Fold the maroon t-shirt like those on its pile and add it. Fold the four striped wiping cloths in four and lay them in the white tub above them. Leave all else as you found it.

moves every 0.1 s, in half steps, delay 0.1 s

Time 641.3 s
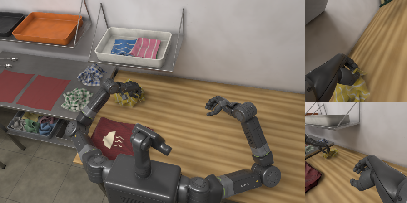C552 R543765437439579508504493600023t515528624i521565625m504566625r488566622l472568609e596788363 L449799495513599507423514438000t516456622i521442625m504443625r487447622l472445609e368791436

L543454433492482498500
L545452437492482500500
L549448443492484500500
L549448447490486496500e538470527
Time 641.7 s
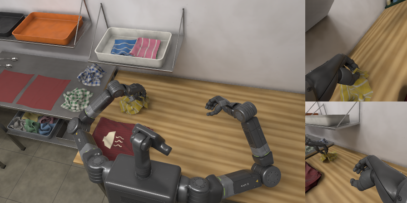C552 R543765437439579508504493600023t515528624i521565625m504566625r488566622l472568609e596788363 L458790483513599503431511429000t516456622i521442625m504443625r487447622l472445609e373787440

L549446451488486492500
L549444453486486488500
L553440455486486486500
L555436457486488484500
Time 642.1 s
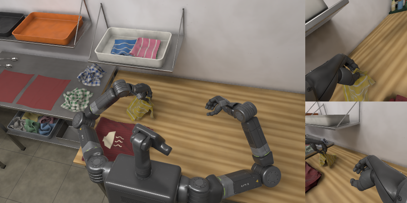C552 R543765437439579508504493600023t515528624i521565625m504566625r488566622l472568609e596788363 L468780473520598497439510421000t516456622i521442625m504443625r487447622l472445609e381782445

L555434459486488484500
L553436461484488484500
L553436463484486484500
L546440469484486484500
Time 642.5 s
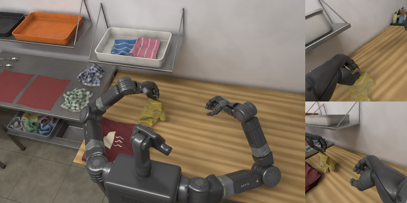C552 R543765437439579508504493600023t515528624i521565625m504566625r488566622l472568609e596788363 L480767466531594489447508415000t516456622i521442625m504443625r487447622l472445609e392776449

L542446475486488484500
L536452481486490480500
L532458484484494476500
L528460488484496470500
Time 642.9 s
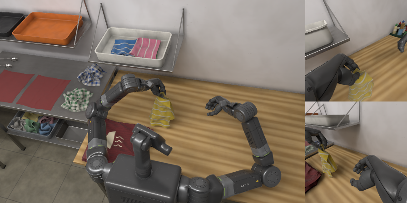C552 R543765437439579508504493600023t515528624i521565625m504566625r488566622l472568609e596788363 L489757461544588482454505411000t516456622i521442625m504443625r487447622l472445609e400772451

L528464488484498468500
L526466490484498468500
L526466490484498468500
L524468490484498468500
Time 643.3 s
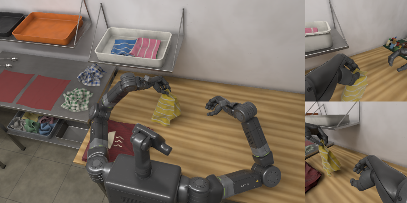C552 R543765437439579508504493600023t515528624i521565625m504566625r488566622l472568609e596788363 L495750459562574474457505410000t516456622i521442625m504443625r487447622l472445609e403776451

L522470490484498470500
L520472490484498470500
L518474492484498468500
L514478492484498468500e504534496
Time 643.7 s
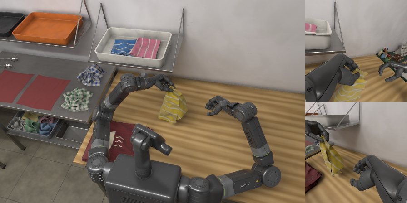C552 R543765437439579508504493600023t515528624i521565625m504566625r488566622l472568609e596788363 L501744458576556468459505409000t516456622i521442625m504443625r487447622l472445609e405782451

L512482494484498468500
L508486496486498472500
L506490496488498478500
L502492496492498486500
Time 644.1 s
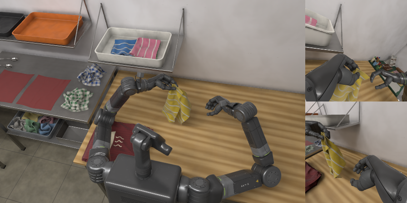C552 R543765437439579508504493600023t515528624i521565625m504566625r488566622l472568609e596788363 L503741457586538465461504408000t516456622i521442625m504443625r487447622l472445609e406789450

hold
hold
hold
hold
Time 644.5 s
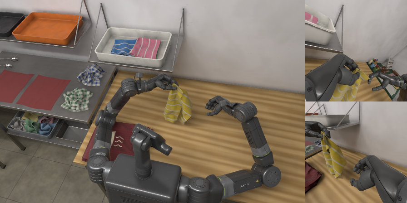C552 R543765437439579508504493600023t515528624i521565625m504566625r488566622l472568609e596788363 L504740457587535465462503408000t516456622i521442625m504443625r487447622l472445609e406790449

L496498500
hold
L496498500
hold
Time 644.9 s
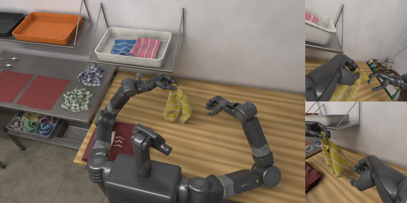C552 R543765437439579508504493600023t515528624i521565625m504566625r488566622l472568609e596788363 L503740457587535465462503408000t516456622i521442625m504443625r487447622l472445609e406790449

hold
hold
hold
hold
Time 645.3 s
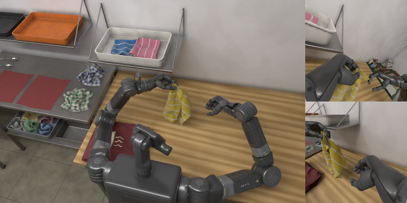C552 R543765437439579508504493600023t515528624i521565625m504566625r488566622l472568609e596788363 L503740457587535465462503408000t516456622i521442625m504443625r487447622l472445609e406790449

hold
hold
hold
hold
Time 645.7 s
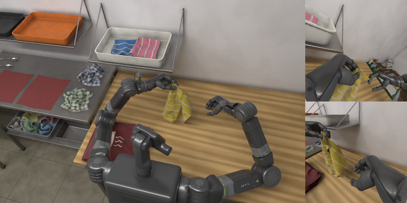C552 R543765437439579508504493600023t515528624i521565625m504566625r488566622l472568609e596788363 L503740457587535465462503408000t516456622i521442625m504443625r487447622l472445609e406790449

hold
hold
hold
hold
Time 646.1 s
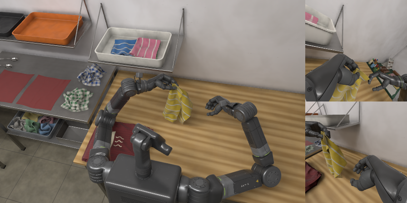C552 R543765437439579508504493600023t515528624i521565625m504566625r488566622l472568609e596788363 L503740457587535465462503408000t516456622i521442625m504443625r487447622l472445609e406790449

hold
hold
hold
hold
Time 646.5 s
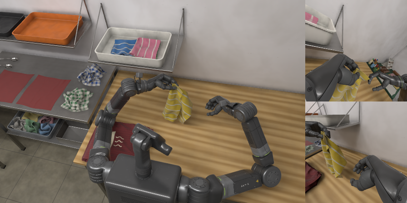C552 R543765437439579508504493600023t515528624i521565625m504566625r488566622l472568609e596788363 L503740457587535465462503408000t516456622i521442625m504443625r487447622l472445609e406790449

hold
hold
hold
R494492498500504504500
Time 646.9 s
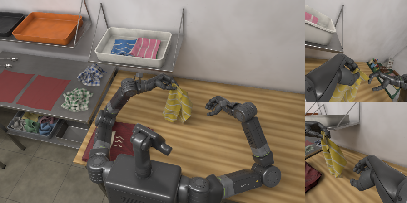C552 R543765437439579508504493600023t515528624i521565625m504566625r488566622l472568609e596788363 L503740457587535465462503408000t516456622i521442625m504443625r487447622l472445609e406790449

R492488496502510510500
R488480494502516518500
R484476494502522522500
R480474494502524526500
